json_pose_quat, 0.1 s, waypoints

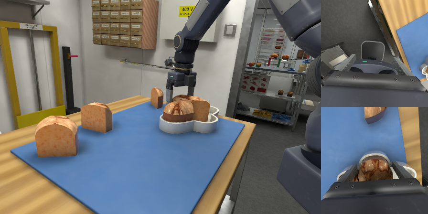R 168 -627 64, 0 0 -100, -95 -32 0, 104. L 349 -9 317, 0 0 -100, 0 -100 0, 110. Base. Camera 534 0 281, -39 -86 -31, -92 39 7
{"right": {"position": [0.168, -0.627, 0.064], "rotation": [0.002, -0.812, 0.584, 0.000], "gripper": 0.104}, "left": {"position": [0.349, -0.009, 0.317], "rotation": [0.001, -1.000, 0.000, 0.001], "gripper": 0.110}, "base": [0.000, 0.000, 0.000]}

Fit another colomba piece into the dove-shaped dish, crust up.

{"right": {"position": [0.168, -0.628, 0.074], "rotation": [0.002, -0.810, 0.586, -0.001]}, "left": {"position": [0.349, -0.008, 0.317], "rotation": [0.000, -1.000, 0.000, 0.000]}}
